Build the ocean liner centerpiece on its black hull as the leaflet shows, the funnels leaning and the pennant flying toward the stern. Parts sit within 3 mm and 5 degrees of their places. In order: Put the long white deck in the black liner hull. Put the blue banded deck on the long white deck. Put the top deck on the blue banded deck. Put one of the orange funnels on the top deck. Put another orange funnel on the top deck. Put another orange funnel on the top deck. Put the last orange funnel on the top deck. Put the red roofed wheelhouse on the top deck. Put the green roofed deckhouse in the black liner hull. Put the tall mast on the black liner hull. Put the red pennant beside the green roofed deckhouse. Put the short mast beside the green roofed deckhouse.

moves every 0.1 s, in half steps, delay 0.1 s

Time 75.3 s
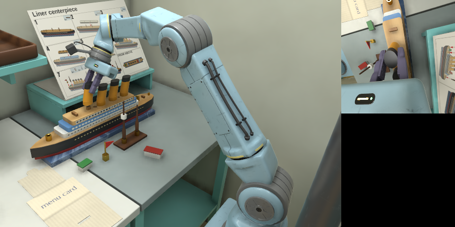C530 R443600459465584458423500564023e512547418

hold
R500504500
R500508500
R500510500
R500510500
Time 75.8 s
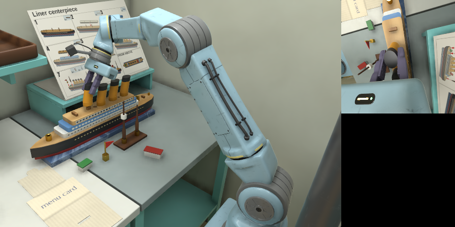C530 R443602459465584458423500564023e512547418

R500508500
R500508500
R502508499
R500510500
R500510500
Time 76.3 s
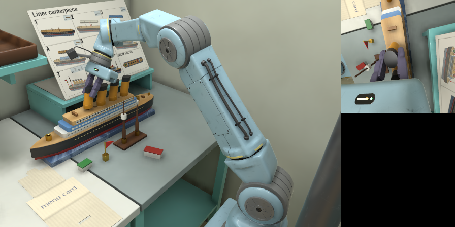C530 R443604459465584458423500564023e512547418

R500510500
R500506500
hold
hold
R500502500500500500510
R498502501500500500509
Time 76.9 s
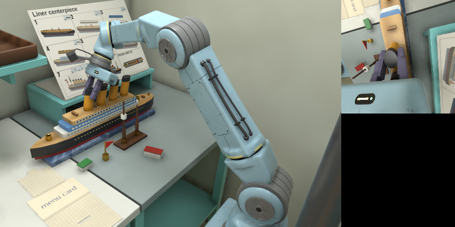C530 R443606459465584458423500564023e511547418

hold
hold
hold
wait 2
R501492504
R503484510
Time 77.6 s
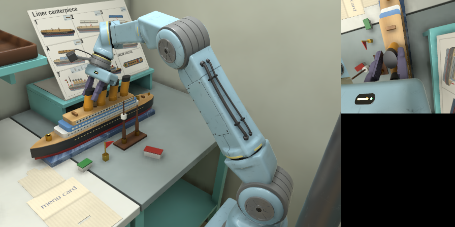C530 R443606459465584458423500564032e511548418

R509474516
R514466518500502500500
R522456516500508500500
R532456508501514497507
R550464492503522497500
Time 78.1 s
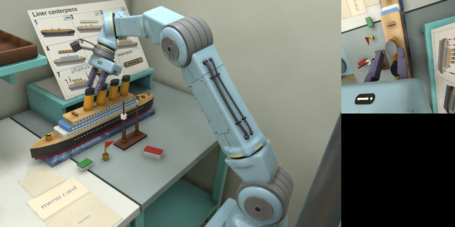C530 R447597463464584460426500567032e516545418

R565478474505532496500
R578490462504540494500
R584504460504542492500
R586518459504542492500
R586526459504542492500
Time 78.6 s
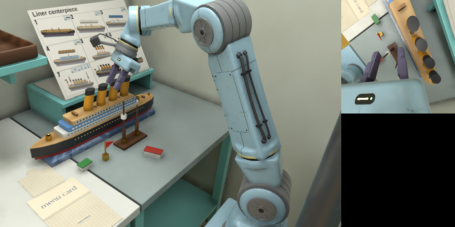C530 R466594455457587477452500588039e536530400

R584534462502542493500
R582542462502542493500
R575552465501540491500
R571558466501540491500
R564568471501542491500
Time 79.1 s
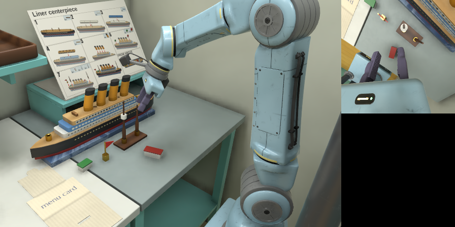C530 R488605445457590496489500599039e560525390

R559576474499544492500
R545582483498542492500
R532578488499536492500
R519560494500526494500
R510536497499516496500
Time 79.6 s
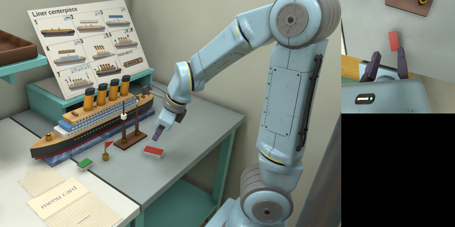C530 R501626440465593510526499596039e560525390

R504516499499508498500
hold
R500500500
hold
hold
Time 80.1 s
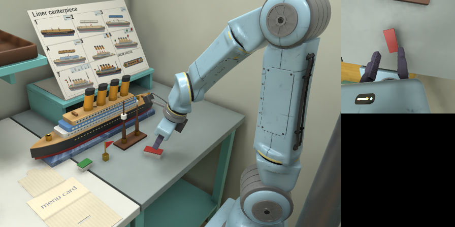C530 R502629439466593512531499595039e559525390

R498504501
R496510501
R492522502498498501500
R489530504
R487536504
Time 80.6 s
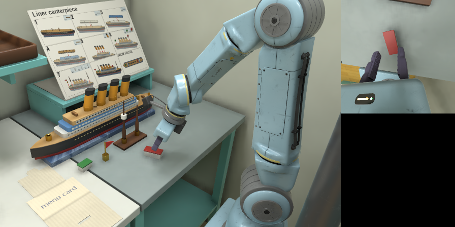C530 R500633440466593511531500595039e552525392

R489534504
R490526501
R493518498500500500461
R495510497
hold
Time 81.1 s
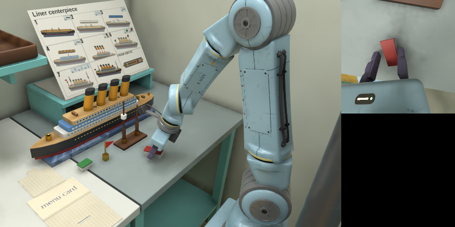C530 R497640440466593511531500595033e545527395

R499500498
hold
hold
hold
hold
R500492500
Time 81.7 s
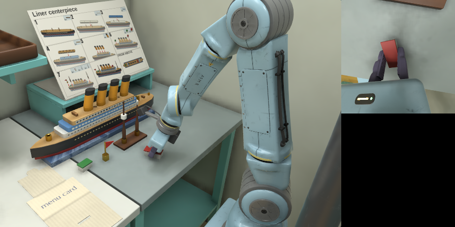C530 R497640440466593511531500595025e545527395

R500482500
R496462501500502500500
R492442501500506500500
R488428502500508500500
R482424504500508500500
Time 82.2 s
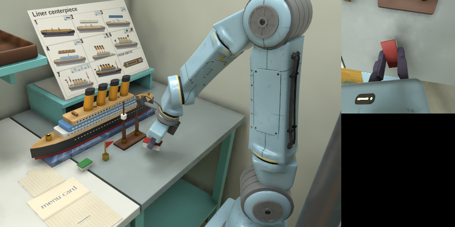C530 R496628440466593512534500594025e555525390

R472420505500510500500
R462414506502512499500
R453416509502512499500
R444418510500512500500
R434428511500510500500
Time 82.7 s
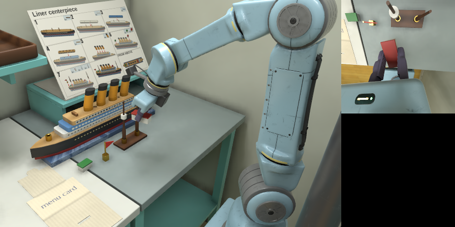C530 R485605442468593516544500590025e561524389

R426438512500510500500
R416450513500512500500
R410460515501512502500
R406478516503510501500e411518498
R406494516502510499500
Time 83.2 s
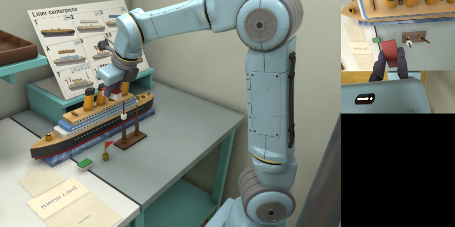C530 R462592446470593520553499585025e542527389

R406514514500512500500
R413534516501512502500
R427554514501510502500
R445566512501510502500e428534498
R465560509501508502500e443530487
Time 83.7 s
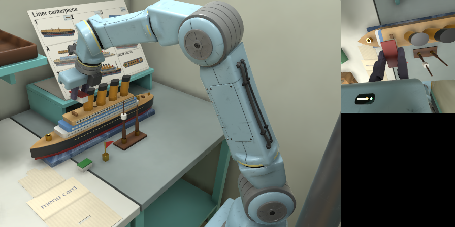C530 R440603449472593523562499579025e518536389

R482544504502506499500e461522483
R496524501e481512487
Re494504494
hold
hold
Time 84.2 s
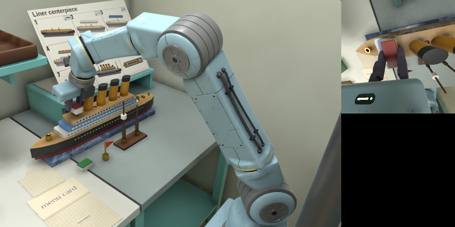C530 R438609450473593524564498577025e512540387

hold
R501502502
R501506502e494502496
R499510503e491504492
R498510501e491506492
R501508502e494504494
R502506499
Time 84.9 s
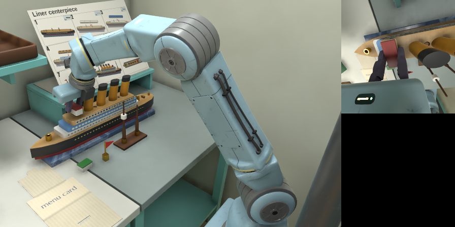C530 R438611450473593524564498577025e511541385

R500508500
R500510500
R500510500
R500508500
hold
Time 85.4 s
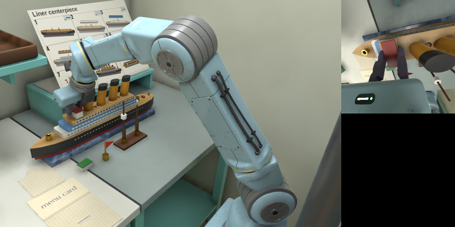C530 R438613450473593524564498577025e510541385

hold
R501502502500500500510
R501502502500500500508
hold
hold
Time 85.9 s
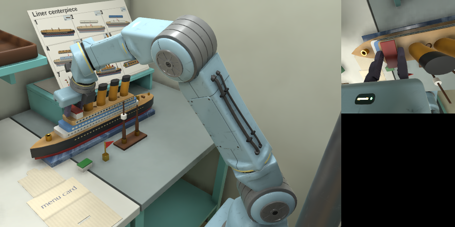C530 R438613450473593524563499577033e510541386

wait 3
R504494501
R508484499
R513470494500498500500
R513460487501492502504
R513458481501480502500
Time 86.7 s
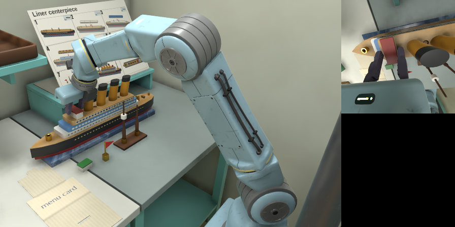C530 R440609450472593524562499578033e514538385

R513466475501466502500
R515478470501456504500
R515492463501448504500
R515508463501446504500
R515520463501446504500
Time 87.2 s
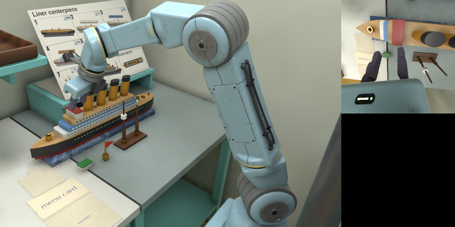C530 R444603441462592512529499596037e527532388

R515528468499448504500
R512534471499448504500
R510540473499446504500
R509540476497446505500
R510540480497448505500
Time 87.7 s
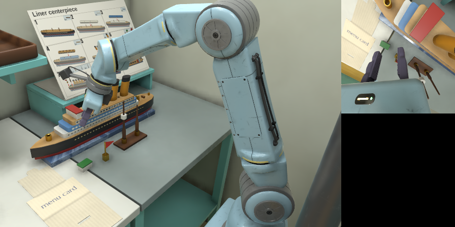C530 R447612433458590492479499598037e529532395

R511542482497446503500
R509542482497446503500
R506542485497446503500
R506542487497448503500
R508540491497452503500
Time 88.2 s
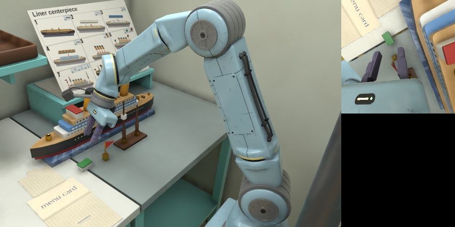C530 R450623428465588469434500575037e523536404

R506528494497466503500
R503516495498480501500
R501508497500490500500
hold
hold
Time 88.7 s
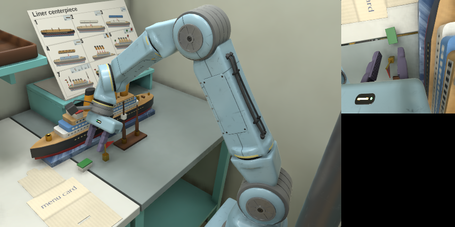C530 R451629427472587460418500558037e520538407

hold
R497504499
R494508496
R491518490
R489526487
R489532487498498501500
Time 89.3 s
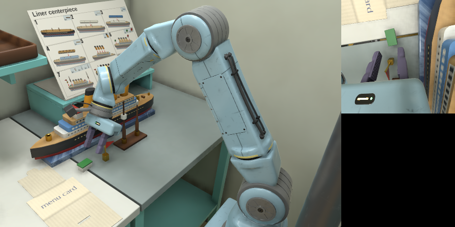C530 R449632426471587460419500558037e518540408

R491530486
R494524487500500500500
R498516488500500500463
R500508494
hold
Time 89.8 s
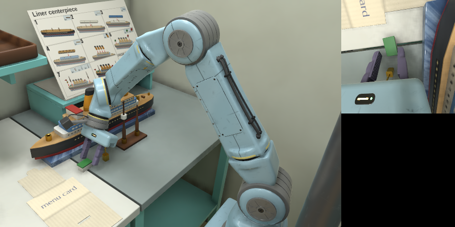C530 R448638423472587459418500557033e515542408

hold
R502500499
hold
hold
hold
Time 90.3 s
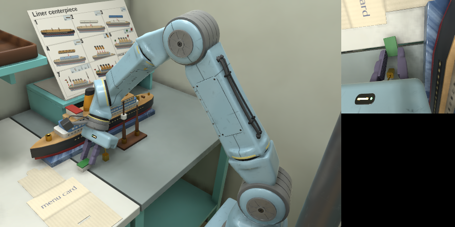C530 R448638422471587459418500558023e515542408

hold
R500494500
R502484499500504500500
R508462499500510500500
R518442498502516499500
R530424501502524499500
R537414503500530500500
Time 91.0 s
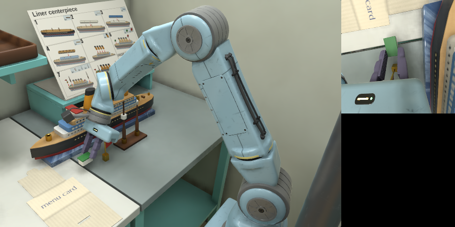C530 R451628422468587463424500565023e524535402

R543412509500532500500
R547414514500534500500
R549416522500534500500
R550420530500532500500
R551422540500534500500
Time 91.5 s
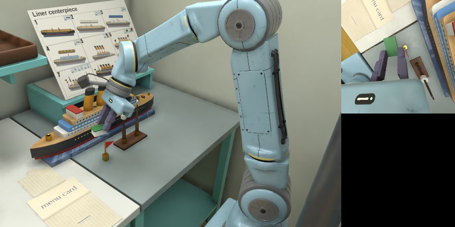C530 R463605426458587475448499585023e546527393

R554426548500534500500
R554436556500534500500
R552444563500534500500
R550454574500534500500
R548468583500532500500
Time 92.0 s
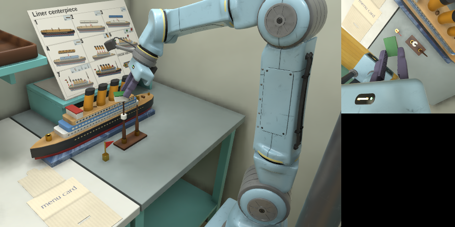C530 R478586441451587489478500598023e559525390

R543482591500534500500
R537496595502534499500
R532512597502534499500
R525524597500534500500
R519536595500534500500
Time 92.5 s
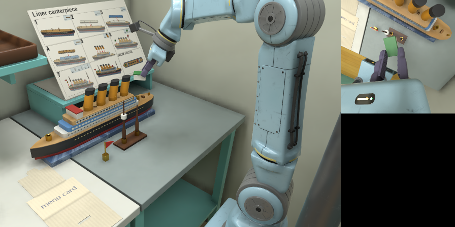C530 R489585466451587505510500599023e554526396

R513546592502534499500
R508556588503534501500
R500562584501534502500
R496570579500534500500
R491574570500534500500
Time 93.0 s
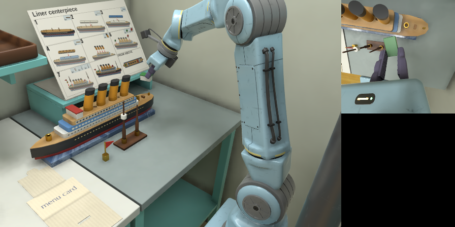C530 R491599491455587521541500591023e540531409

R488574561502532499500
R488572552502530499500
R488556535503522501500
R491536518501514502500
R496516506500506500500
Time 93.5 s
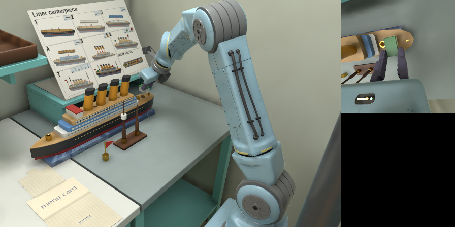C530 R489617505462587532563499578023e529538418

hold
hold
hold
R499504498494500496500
R501506496491500490500
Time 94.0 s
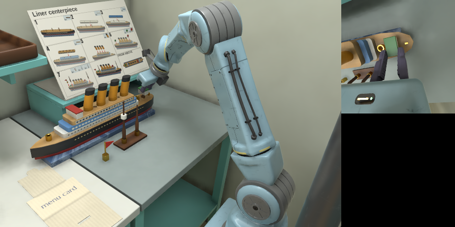C530 R488618505463588531564499577023e527538418

R499506498493498492500
hold
R502500499499500498500
hold
hold
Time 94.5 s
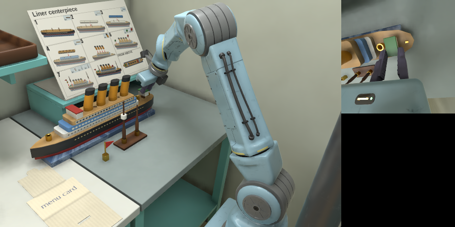C530 R488619505467590528564499577023e526539418

R500500500501500502500
R498502501504500507500
R499504503508500510500
R501506502505500509500
R500506500
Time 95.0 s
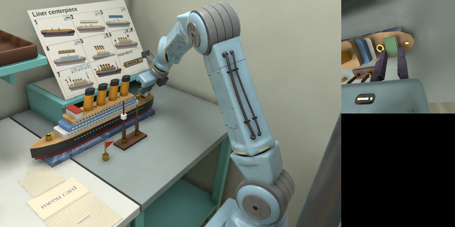C530 R488620505462587531564500577023e528538419

R500506500
R500508500
R500510500
R500508500
R500508500
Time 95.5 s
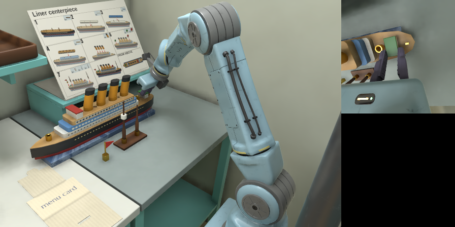C530 R488622505462587531564500577023e528539419

R500510500
hold
hold
R500502500499500498500
R500498500496500495500
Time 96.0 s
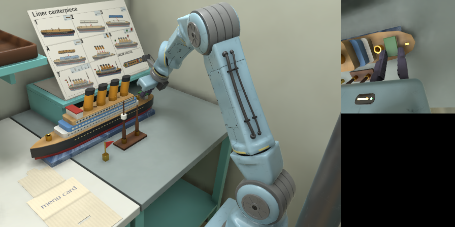C530 R488623505462587531564500577023e527539420

R501494502494500489500
R501492502494500489500
R501498502496500493500
hold
hold
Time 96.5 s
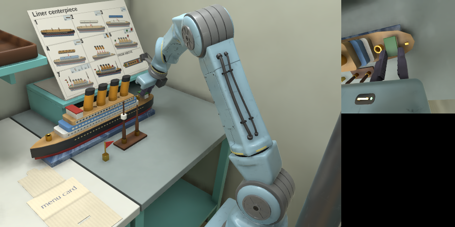C530 R488622505468591527564499577023e524541420

R502500499
hold
hold
R503500501500500500510
R503500501500500500509
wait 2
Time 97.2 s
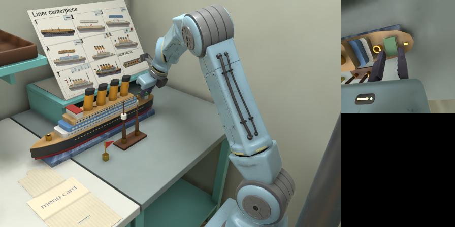C530 R489622505467590528564499577032e525541420

hold
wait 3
R504492501
R508482499
R513466494501502504500
R513454487504504507500
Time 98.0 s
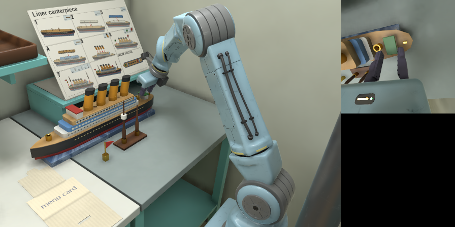C530 R490619505467590528564499577032e527539418

R509442482510512518500
R499434479516520529500
R493432471521526533500
R489436461521528533500
R488444449521528531500
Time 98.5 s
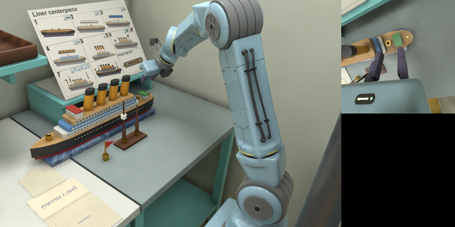C530 R490602499454576546575505566032e541529404

R489452447519526527500
R493470458512518517500
R497488478507508508500
R496496489503504503500
R499494490503504503500
